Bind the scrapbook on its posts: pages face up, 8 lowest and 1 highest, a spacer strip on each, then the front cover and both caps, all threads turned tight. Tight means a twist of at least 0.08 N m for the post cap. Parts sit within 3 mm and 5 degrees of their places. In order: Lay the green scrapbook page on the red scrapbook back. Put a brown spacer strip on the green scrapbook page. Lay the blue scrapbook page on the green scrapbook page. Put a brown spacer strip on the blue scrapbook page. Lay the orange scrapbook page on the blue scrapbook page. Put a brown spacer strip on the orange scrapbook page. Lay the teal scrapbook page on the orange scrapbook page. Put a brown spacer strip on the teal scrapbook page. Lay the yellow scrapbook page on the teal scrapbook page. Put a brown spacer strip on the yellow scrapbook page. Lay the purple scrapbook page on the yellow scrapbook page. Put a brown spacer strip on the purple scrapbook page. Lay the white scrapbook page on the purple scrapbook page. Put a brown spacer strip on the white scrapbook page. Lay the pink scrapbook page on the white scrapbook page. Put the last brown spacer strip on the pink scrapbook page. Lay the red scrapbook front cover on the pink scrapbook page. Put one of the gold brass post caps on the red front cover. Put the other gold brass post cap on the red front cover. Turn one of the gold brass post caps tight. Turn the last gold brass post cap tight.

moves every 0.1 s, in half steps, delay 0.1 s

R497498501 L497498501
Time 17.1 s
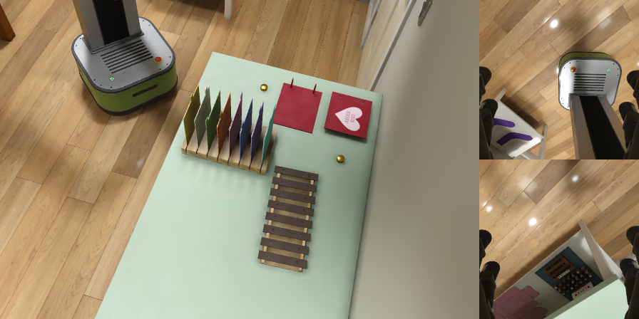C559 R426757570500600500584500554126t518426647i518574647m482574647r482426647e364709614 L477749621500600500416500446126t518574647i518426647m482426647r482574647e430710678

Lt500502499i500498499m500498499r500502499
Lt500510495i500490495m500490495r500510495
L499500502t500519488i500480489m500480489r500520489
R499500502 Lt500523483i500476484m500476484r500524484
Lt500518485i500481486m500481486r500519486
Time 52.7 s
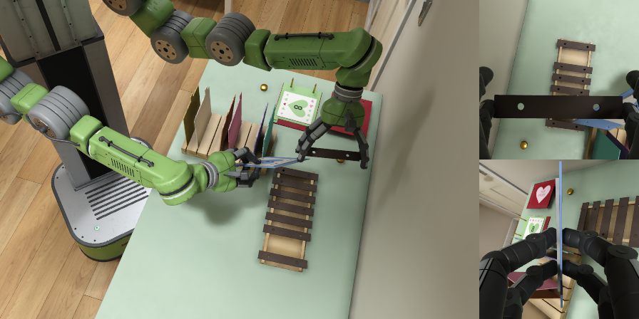C559 R523742392569551552507566425000t519494645i518508645m482507646r482493646e413707399 L567720389495590456400498508126t518573647i518428647m482425646r482575646e506692449

R580498560559536496500 L534472615502500501500r500491504e525482552
R553496546542526496500 L530492620m500510504r500490504
R526496527525516496500 L524512620502502501500
R509494510 L520524618500504500500r500489504
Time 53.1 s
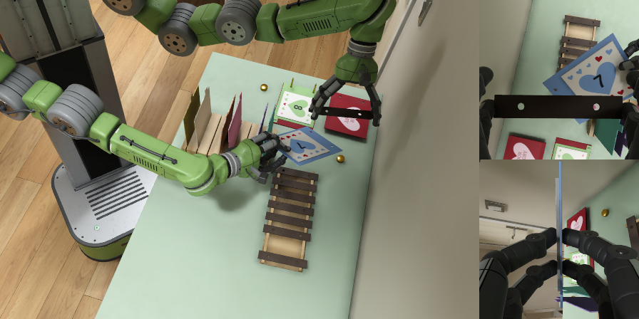C559 R541743405582528549492591460000t519494645i518508645m482507646r482493646e419712405 L575715414495590457400498507126t518573647i518428647m482426646r482575646e510688461

L514540616500504500500m500511504
L510552615500504500500r500489504
Re504498500 L508560610498506499500m500512504r500488504e506546553
L505568606498506499500e506548551
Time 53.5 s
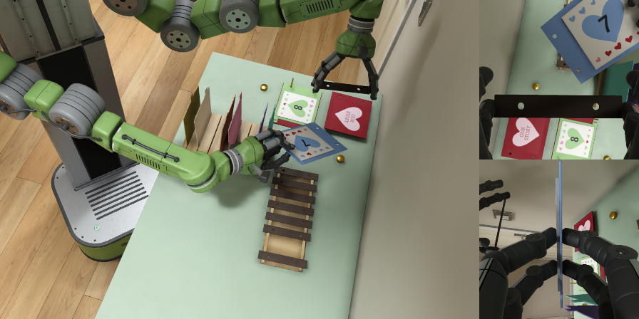C559 R542742406584525548492593464000t519494645i518508645m482507646r482493646e419712406 L579723439494590457401498510126t518573647i518428647m482425646r482575646e510692475

L500574603500506500500m500512504
L497576599500506500500m500513504
R496496500 L493580598498506499500r500487504
L490582595498506499500
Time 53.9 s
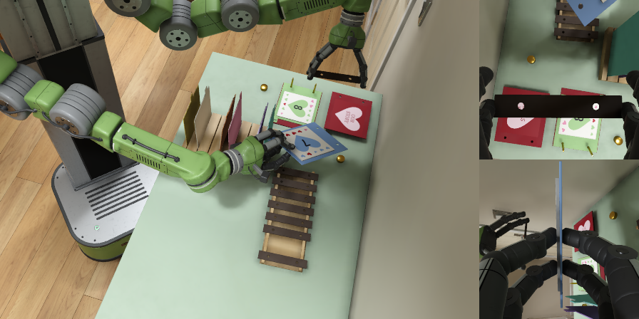C559 R543742406584525548492593464000t519494645i518508645m482507646r482493646e419713406 L580739462492589456401498515126t518573647i518428647m482426646r482574646e510702486

L487586591498506499500m500514504r500486504
L486588589498506499500
L482590587497506501500e499534542
L480590587498508499500r500485504
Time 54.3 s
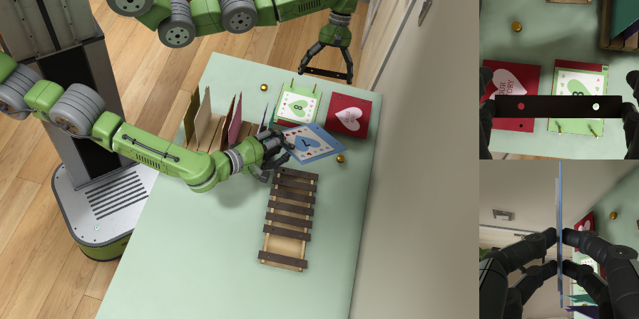C559 R542742406584525548492593464000t519494645i518508645m482507646r482493646e419713406 L578758482490588454402499520126t518573647i518428647m482426646r482574646e509713496

L479590584498508499500m500515504
Rt499521487 L477592579498508499500
L479576567499506497500r500485504
L484554548499504497500
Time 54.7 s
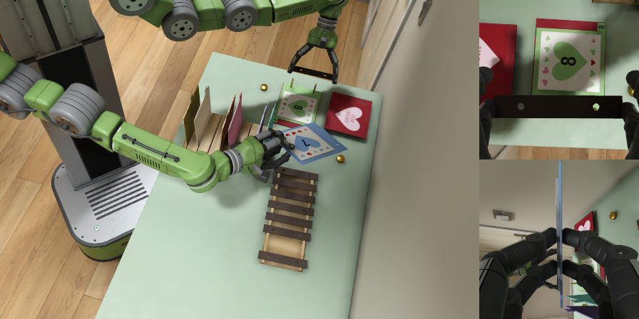C559 R542742406584525548492593464000t519494645i518508645m482507646r482493646e419712406 L574779501486587452403499526126t518573647i518428647m482426646r482574646e510720505

L490528526m500516504r500484504
L492508510
Lm500516505
Lr500484505
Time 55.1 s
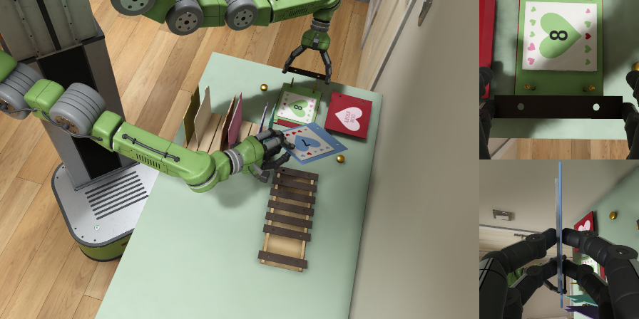C559 R543742406584525548492593464000t519494645i518508645m482508646r482493646e419712405 L572787508486586452404500528126t518573647i518428647m482426646r482574646e510723509

hold
Lm500517505r500483505
L496498499
R497494501 L497498497
Re502548501 Lm500518505
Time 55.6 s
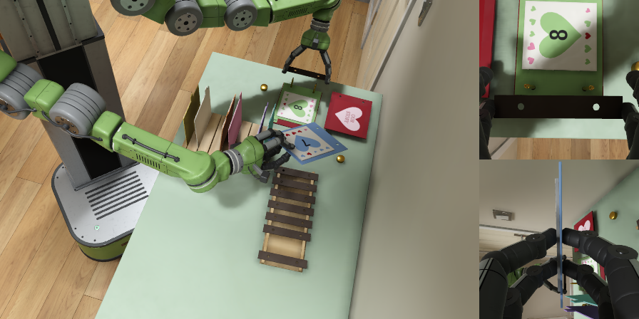C559 R543742406584525548492593464000t519494645i518508645m482508646r482493646e419712406 L572787508486587452404500528126t518573647i518428647m482426646r482574646e509723509

Lm500518506r500482506
R497498501
R497498501
Lm500519505
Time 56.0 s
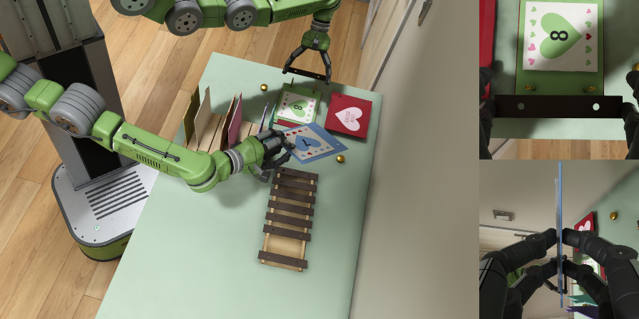C559 R543742406584525548492593464000t519494645i518508645m482508646r482493646e420712405 L573787507486587452404500528126t518573647i518428647m482426646r482574646e510723509

L494496498r500481505e503484499
L491496490e500492494
L488496481500502500500m500519505e493508489
L487504478
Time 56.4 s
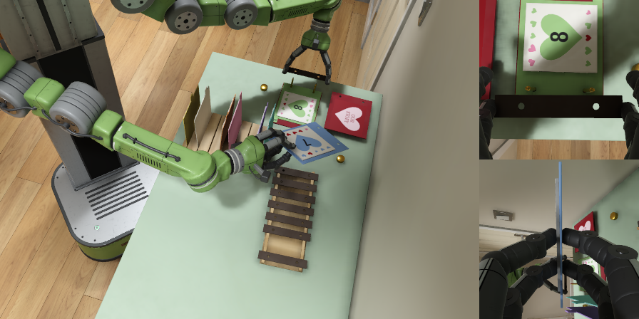C559 R543741406584525548493593464000t519494645i518508645m482508646r482493646e420711405 L572787506486587452404500528126t518573647i518428647m482426646r482574646e509722508

L491506479m500520505r500480505
L492512488
L494516498
L497520501500500500500
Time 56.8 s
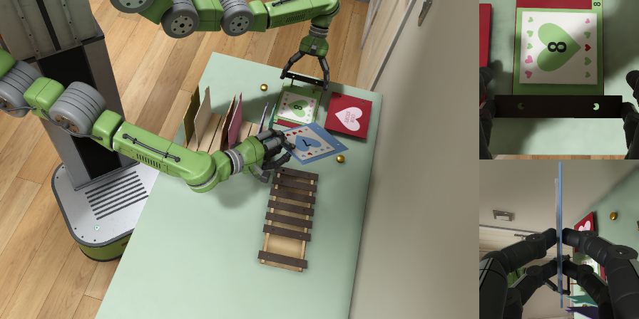C559 R543742405584525548492593464000t519494645i518508645m482508646r482493646e420711405 L571789502485587452404500529126t518573647i518428647m482426646r482574646e507725506

L496526500m500521506r500480506
L496536500
L496538500t500503499i500496499m500517505r500483505
L496528500t500509496i500490496m500510503r500490503
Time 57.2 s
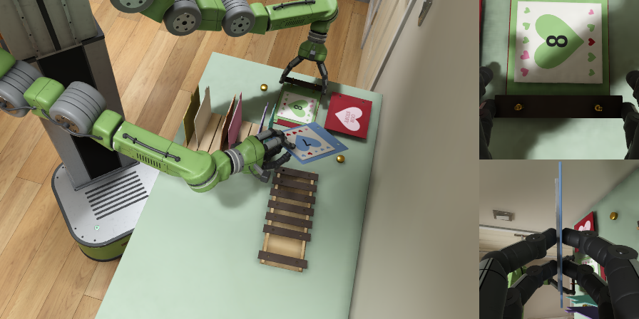C559 R543742406584525548492593464000t519494645i518508645m482508646r482493646e420711405 L571796502485586452404499529126t518573647i518428647m482426646r482574646e509726506

L496516500t500514492i500486492m500502499r500498499
L496506500t500512492i500488492m500498497r500501497
Lt500507495m500496496r500504496
Lm500494496r500506496
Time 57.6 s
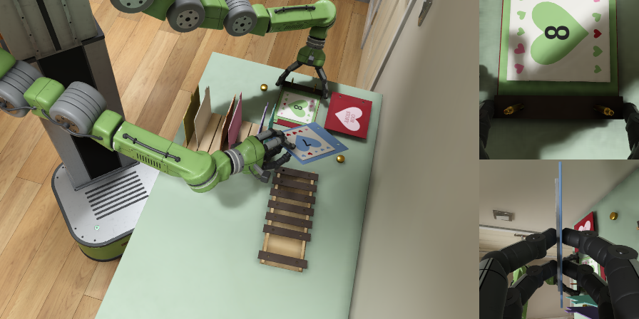C559 R543742406584525548492593464000t519494645i518508645m482508646r482493646e420711405 L571801503485586452404499529126t518586640i518416640m482425645r482575644e510726507

Lm500492495r500508495
Lt500499500m500491496r500509496
Lt500499500m500493497r500507497
R495496502 L496494499m500495498
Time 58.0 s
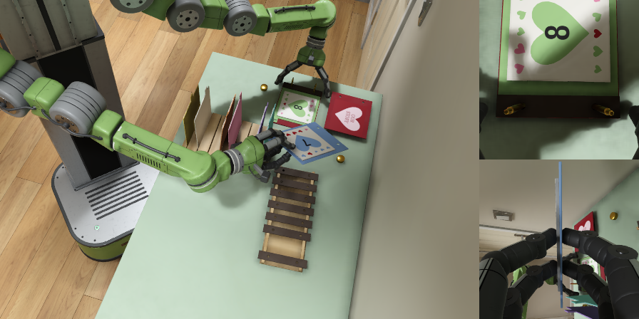C559 R543742406584525548492593464000t519494645i518508645m482508646r482493646e420711405 L571801503485587452404499529126t518588638i518412638m482417639r482583639e510726507

R496492505e502510501 L496484500r500502499
R496488505 L493466497499504497500r500502499
R496490505 L488442487497516490500t500497502i500505502m500504502r500496502
R497494503501500498500 L483424472496532482500t500498502i500502502m500502502r500499502
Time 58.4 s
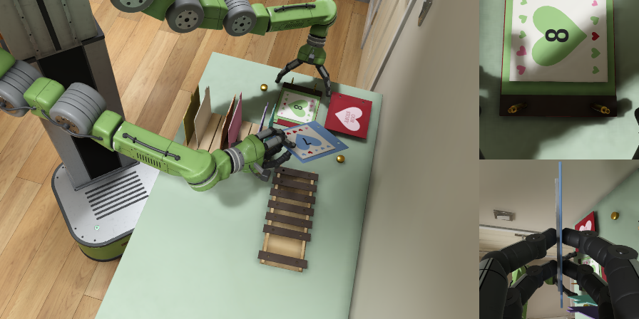C559 R543741406584525548492593464000t519494645i518508645m482508646r482493646e419712406 L571797502485587452405500530126t518588638i518412638m482412638r482587638e509726506

L477416457492550471500t500498501i500503502m500503502r500496502
Re503510499 L475416446490564464500t500501500i500497499m500498500r500501500e489502485
L477420442491572462500t500501500i500499500m500499500
Rt500521488 L479426441491574460500r500501500
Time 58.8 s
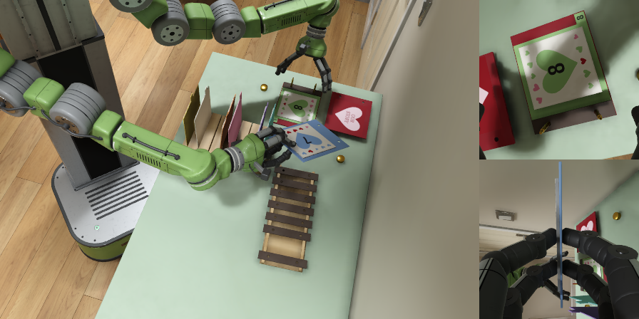C559 R543740406584525548493593465000t519494645i518508645m482508646r482493646e419713406 L567781494487587453422520559126t518586639i518414639m482415640r482585640e501729501

L484430441489574462500t500499500i500501501
L486432439491572462500t500499500
L489436438491572462500i500501500
L491442439492574463500
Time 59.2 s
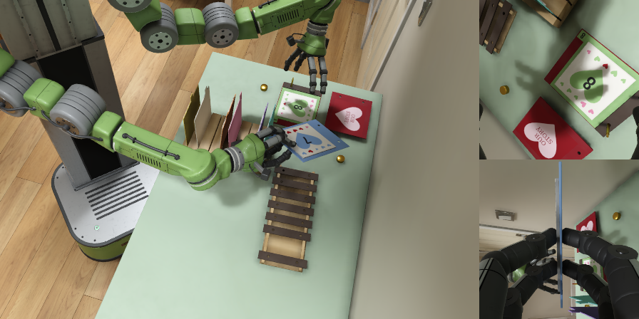C559 R543740406584525548493593464000t519494645i518508645m482507646r482493646e419713406 L564766481489589455473541587126t518586639i518414639m482413639r482586640e497725494

L495446440492572463500
L495452440492572465500
L496454441492572465500
L499456440494572464500
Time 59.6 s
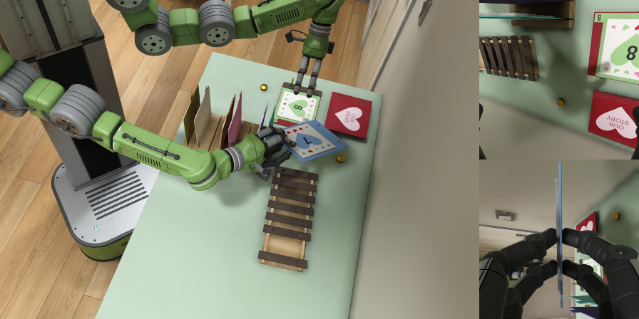C559 R543740406584525548493593464000t519494645i518508645m482507646r482493646e419714406 L563754468489590457534544583126t518586639i518414639m482413639r482586640e495718487

L501462441494572464500
L503466441494572466500
L503468441494574466500
L504472444494574466500
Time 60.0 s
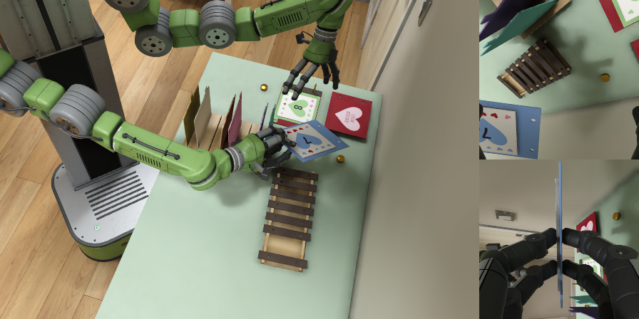C559 R543740406584525548493593464000t519494645i518508645m482507646r482493646e419714406 L564746455490591459582531548126t518586639i518414639m482413639r482586640e497714481

L504476444494572466500
L504478444494572466500
L505480446495574466500
L504484448495574466500
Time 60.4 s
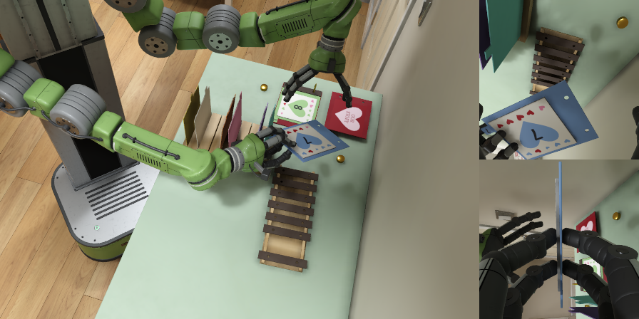C559 R543740406584525548493593464000t519494645i518508645m482507646r482493646e419714406 L566741442491591460600507494126t518586639i518414639m482413639r482586640e500712475

L507488447495574466500
L507492447495572468500
L508494445496570471500
L505496446497560473500
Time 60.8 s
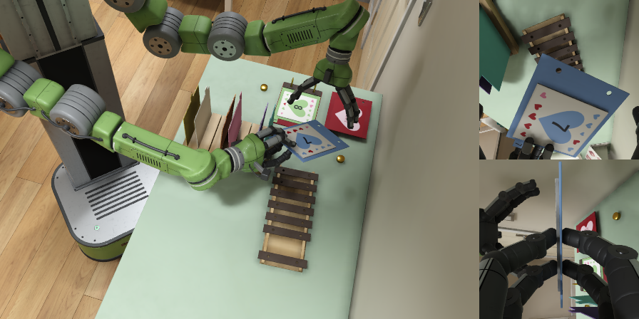C559 R543740406584525548493593464000t519494645i518508645m482507646r482493646e419714406 L568739430492592463580484442126t518586639i518414639m482413639r482586640e504712468

L501496462498538482500
L499498480499518491500
L498496493500506496500
hold
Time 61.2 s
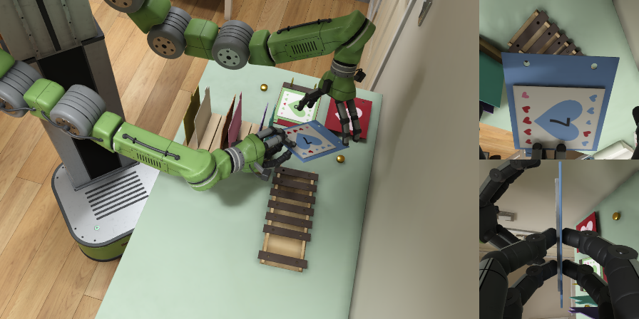C559 R543740406584525548493593464000t519494645i518508645m482507646r482493646e419714406 L570739421492593465555474420126t518586639i518414639m482413639r482586640e507713463

L495498502498500499500
hold
hold
hold
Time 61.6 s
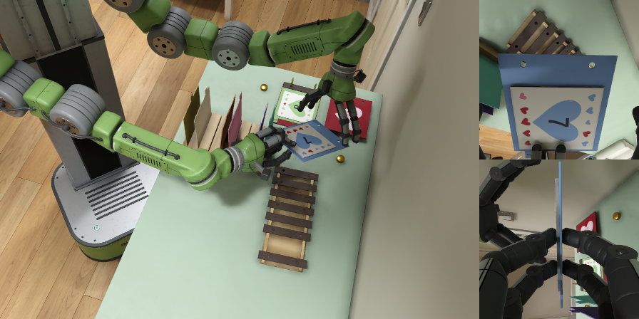C559 R543740406584525548493593464000t519494645i518508645m482507646r482493646e419714406 L570739421493593464554473420126t518586639i518414639m482413639r482586640e507714463

hold
R494498500 L497496503
hold
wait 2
L493508497
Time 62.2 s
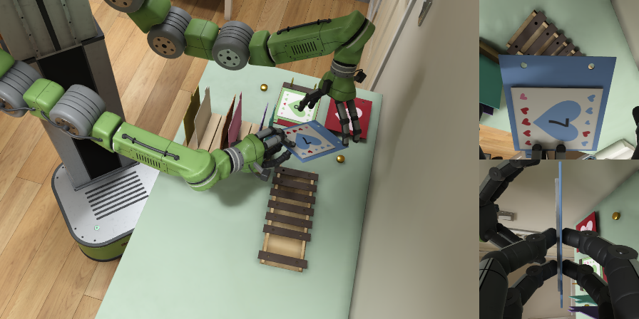C559 R543740406584525548493593464000t519494645i518508645m482507646r482493646e419714406 L570739421493593464554473420126t518586639i518414639m482413639r482586640e507714463

L490520492502500501500e495510496
L490532488e494514493
L490536486t500498502i500502502m500505503r500496503e494520493
L491530490t500493505i500507505m500510506r500491506e496520494
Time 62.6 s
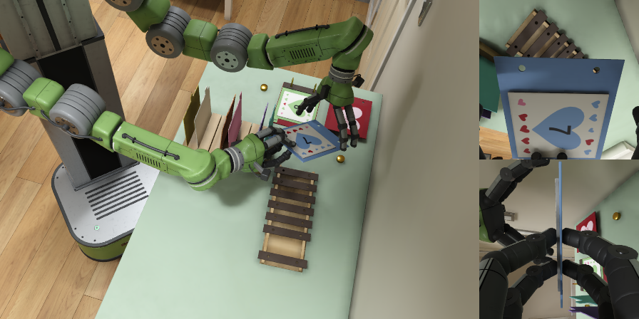C559 R543740406584525548493593464000t519494645i518508645m482507646r482493646e419713406 L569744419492593465554474420126t518586639i518414639m482413639r482586640e506716462

L493516495t500489507i500511507m500514507r500487507
Lt500489506i500513506m500513505r500486505
L497498501t500491503i500511503m500505502r500493502
Lt500498500i500499500m500498499r500501500
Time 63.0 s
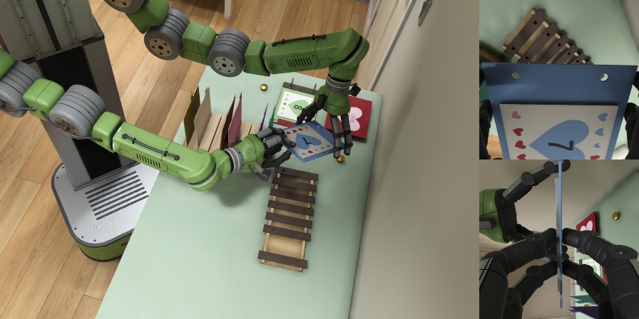C559 R543740406584525548493593464000t519494645i518508645m482507646r482493646e419714406 L569748418492593465554474420126t518576646i518424645m482425645r482576646e505719462

Lt500502499i500504502m500510504r500495503
Rt500516492i499474485m499474485r499526485 Lt500499500i500511504m500517505r500488504
R497498501t500506498i500490496m500490496r500510496 Lt500494502i500516505m500521506r500483505
R499498504t500499500i500501500m500501500r500499500e505504498 L499498502i500512504m500517505
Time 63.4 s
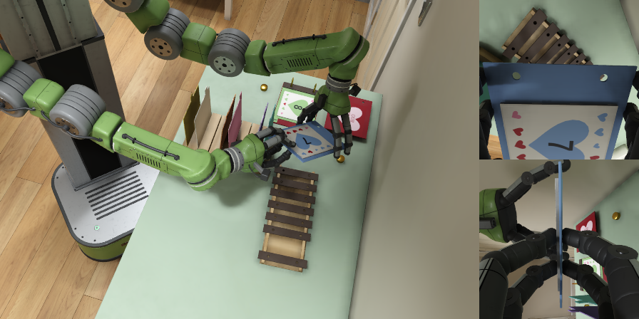C559 R543740406584525548493593464000t519493646i518508645m482508646r482493646e419714406 L569748418492593465554474420126t518576645i518426646m482426646r482576646e505719462

R500498504m500501500 L501498503t500492502i500510503
R499500504t500499499i500502499m500501499r500499499 L500498504m500515504
R486494497t500498499m500502499r500499499 L504500506r500484505
R468492488497500501500t500497500i500503500m500503500r500497500 L508504512t500493503
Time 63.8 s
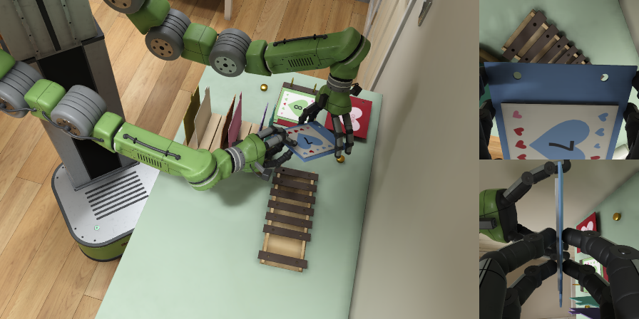C559 R544740406584525548493593464003t519491646i518510646m482510646r482491646e420714406 L570748418492593465554474420126t518575645i518427646m482427646r482576645e506719462

R447488476491498501500 L515508523504498501500
R429488472480492503500r500497500 L521516536507492503500
R423494478459484508500t500498500 L529532560514484503500
R421502483439476514500m500501500r500498500 L536546586522476504500
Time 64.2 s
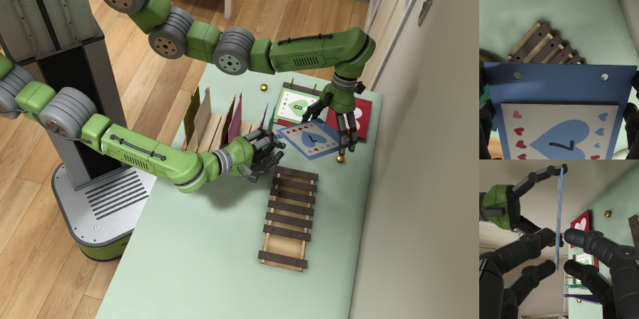C559 R534739402583530548492590457008t519488646i518513646m482512646r482488646e412716406 L574751423492594467556477421126t518575645i518427646m482427646r482576645e508718463

R419508489430468517500t500498501i500501501 L538550604526470505500
R421510490429462518500 L536548609526468505500
R421512488432458522500m500501501 L526546612525466503500
R419510487436452523500m500501500e510510502 L513544614524464498500e504508518
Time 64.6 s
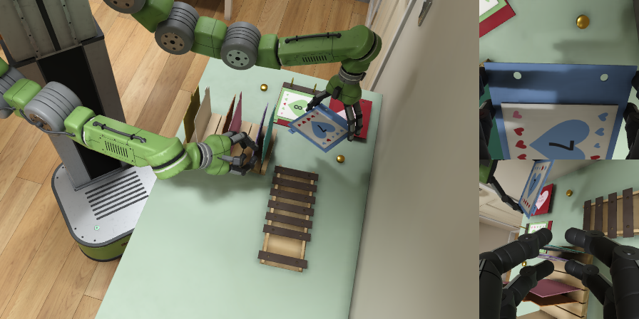C559 R516741398568560542498559419012t519486647i518514646m482513646r482486646e405713407 L582762444492598482572493431126t518576645i518427646m482427646r482576645e513719469

R417512488439448526500m500501500 L497544616520464497500
R419514487443444528500 L481546614517466496500
R421510490448440530500 L465552611514468497500
R421512490453438534500 L455556605510470495500
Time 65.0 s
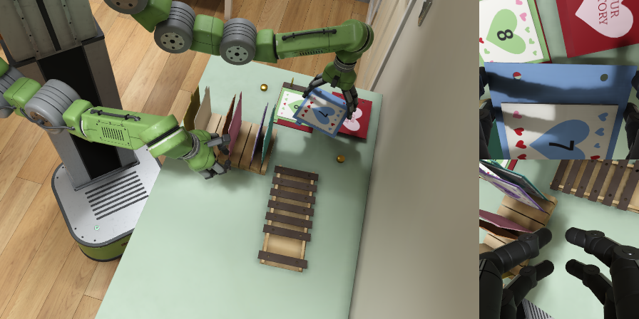C559 R499745395542586529526519405012t519486647i518514647m482514646r482486646e405713409 L583773469496600495588502452126t518576645i518427646m482427646r482576645e510724478

R421514490459436536500 L447560597507476494500
R424514491467436537500 L444558586504482495500
R437510491475446533500 L455544564503490499500t500492502i500509503m500515504r500483505
R453508493481460527500 L468528539502496501500
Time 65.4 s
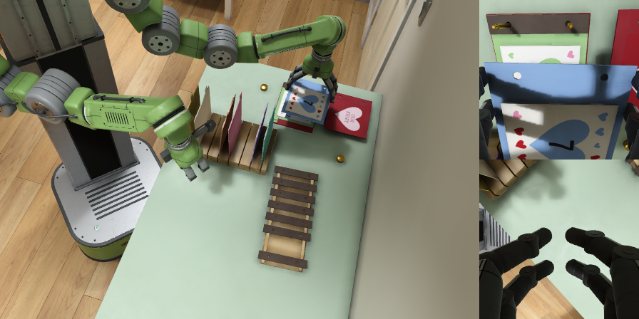C559 R482748392510599512564503423012t519486647i518514647m482514646r482486646e406708413 L573786491500600500595500470126t518576645i518427646m482427646r482576645e497739486

R474504497490478515500 L485512518
hold
hold
hold
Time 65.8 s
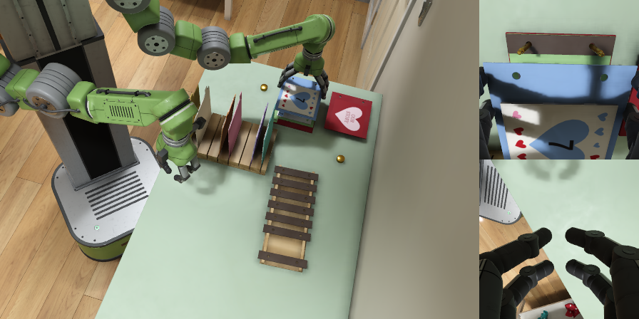C559 R475750391496600503577505436012t519486647i518514647m482514646r482486646e407706414 L569790496500600500596501472126t519575645i518426646m482427646r482575646e493742488

L496498500
hold
L497498503
L500498511499498497500
